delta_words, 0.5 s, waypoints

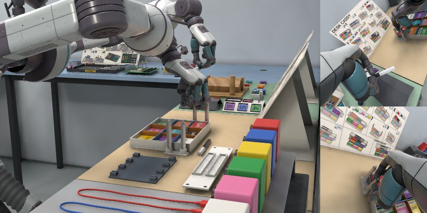R 105 344 1377, 5 100 -5, 64 -7 -77, 0, tips 24 43 132, 27 70 134, 9 55 79. L 160 252 1671, 0 100 1, -57 0 82, 0, tips 24 -45 134, 28 -69 136, 9 -56 80. Base. Camera 406, 0 23 97, 100 2 0

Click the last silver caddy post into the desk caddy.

R up 6 tipaway 0t502513496i503487494m500500500 L away 1 tipaway 0t500497499i500505497m500500500 B500500500
